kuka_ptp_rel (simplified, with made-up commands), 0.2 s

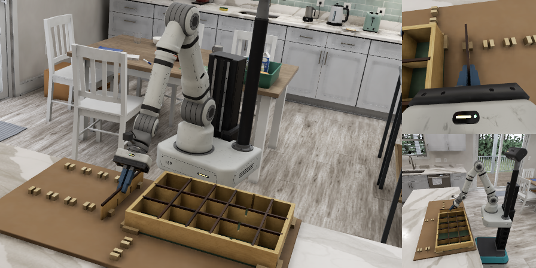R joints 0 21 139 160 23 10, 552 31 60, 67 13 -73, 19 -98 0, 5. Torso joints 539. Base. Camera 1666 880 835, -82 -44 -38, -50 86 11

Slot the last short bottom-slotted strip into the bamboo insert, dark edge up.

PTP_REL {A1 0.01, A2 -1.87, A3 -0.10, A4 -1.69, A5 -1.82, A6 1.81}
GRIP(0.4)
